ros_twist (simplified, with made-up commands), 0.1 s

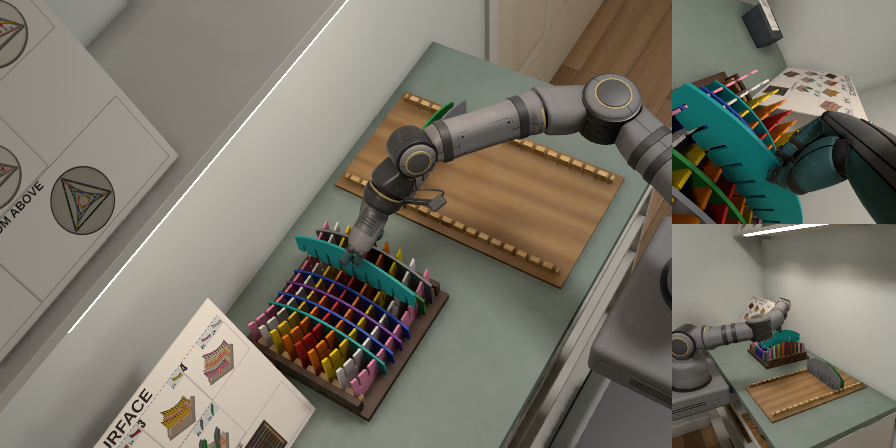R 563 245 167, 31 8 -95, -1 100 8, 0, tips 12 33 104, 17 45 106, 3 46 105. Base. Camera 9 821 1453, 40 -39 -83, -82 -55 -14

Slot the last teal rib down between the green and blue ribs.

twist: {linear: {x: 0.003, y: -0.002, z: -0.048}, angular: {x: 0.00, y: 0.00, z: 0.00}}
gripper: {position: 0.000}
thumb: {thumb_x: 0.000, thumb_y: 0.000, thumb_z: 0.000}
index: {index_x: 0.000, index_y: 0.000, index_z: 0.000}
middle: {middle_x: 0.000, middle_y: 0.000, middle_z: 0.000}
cmd_vel: {linear: {x: 0.000, y: 0.000}, angular: {z: 0.00}}
